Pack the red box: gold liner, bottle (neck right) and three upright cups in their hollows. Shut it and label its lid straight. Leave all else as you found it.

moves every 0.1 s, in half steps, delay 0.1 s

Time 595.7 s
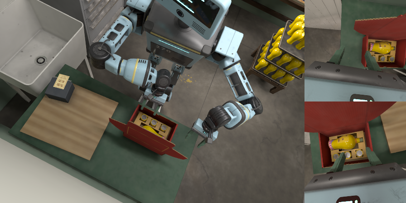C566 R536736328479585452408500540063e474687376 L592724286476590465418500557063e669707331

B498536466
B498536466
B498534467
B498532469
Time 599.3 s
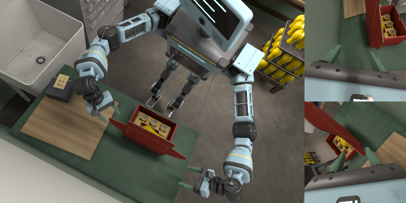C566 R490714311546584470417528451063e480686401 L577726247429566524558536573085e652707299

L465508519
L477506513
L489504505
L495502503
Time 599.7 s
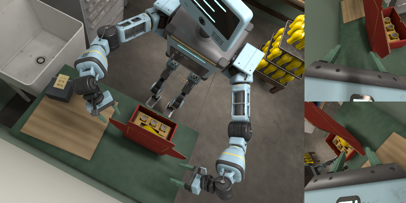C566 R490714311546584470417527451063e480686401 L569727250428564526560538571085e648708300

hold
hold
hold
R504508498 L501500502
R511518495 L502498504
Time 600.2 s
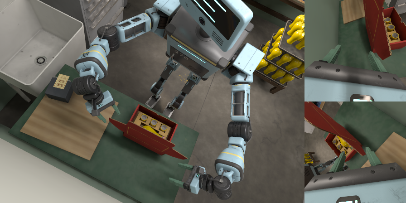C566 R490714311546584470417527451063e480686401 L568727250428564526559538571085e647708300

R518532491 L501498506
R523538487 L500498509
R523542487502502499500 L499500512
R523538489503508496500 L500500513
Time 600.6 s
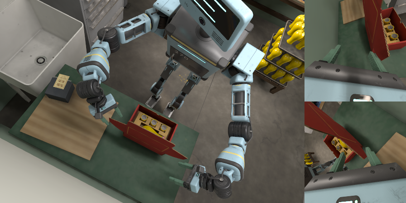C566 R493719309546584470417527451063e480689400 L568727252428564526559538571085e649709300

R519524493505522491500 L502500513
R514512498506536484500 L502498514
R511502499508546479500 L505498515
R512498501510552475500 L508500516
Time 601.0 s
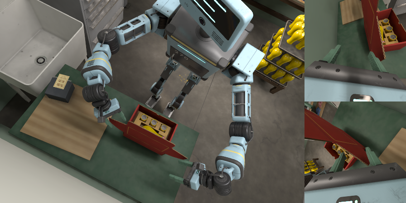C566 R498725308546582466413534465063e479694402 L568727255428564526559538571085e652711300

R512496507512552479500 L509500518
R512496512514552482500e478492537 L510500522
R514496515515552484500 L512500530
R515498517517552485500 L513502536
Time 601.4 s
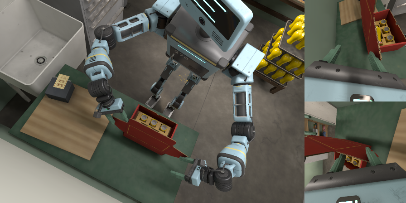C566 R500725309543578455413549503063e474695410 L570727259428564526559538571085e656713301

R516500515517552485500 L511502537
R516498510515552486500 L507502534
R517498507514552487500 L501502535
R519498507513550485500 L496502533
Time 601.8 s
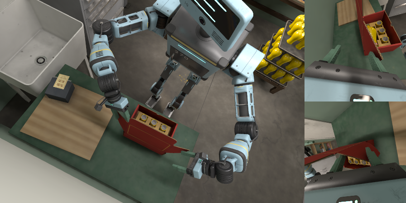C566 R503725312532580450426555540063e472692415 L572727266428564526560538571084e663716303

R520498506512546483500 L491500531
R524498504507538483500 L485500529501498502500
R534500506498516486500 L480500527
R544500508490492489500 L477498526
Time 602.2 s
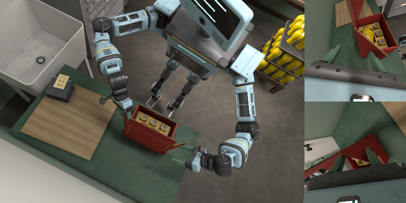C566 R508724313524581447450557565063e471689415 L571727273428564526560538571085e666718304

R547502506484478490500 L472498525
R549504505480472492500 L471498523
R543512515478468491500 L470498525
R534516526474464492500 L473500531
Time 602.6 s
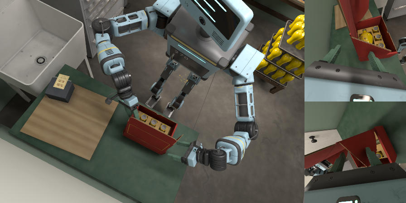C566 R517725315536573442447567552063e470694418 L566727278428564526559538571085e664719304

R524522537470462492500e488546548 L483506539498500501500
R521526543468462493500e489552552 L496512546496502502500
R514532544467462491500 L509520556496502502500
R511536546466462490500 L518524560496504502500
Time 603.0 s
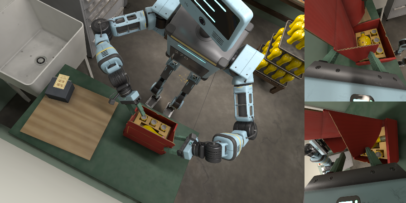C566 R523729322555558441441578521063e468704427 L563728286428564525560539570085e665721305

R500536547466466485500 L520526555495504503500
R490536549472472483500 L519530549495506503500
R476530551485480474500 L517532541495506503500
R466520554501490464500 L516532534495506503500
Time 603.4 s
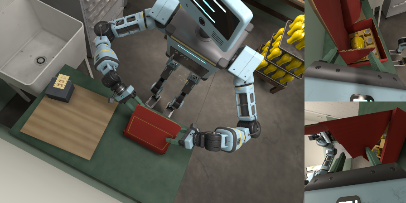C566 R524737332574538445448585488063e470720438 L566734297427564525561543566085e674725308

R471500551515494457500 L516534528495508503500
R487480546526494452500 L513532523494508501500
R504462540534494450500 L511532519494506501500
R516454534538494451500 L510530515496504500500
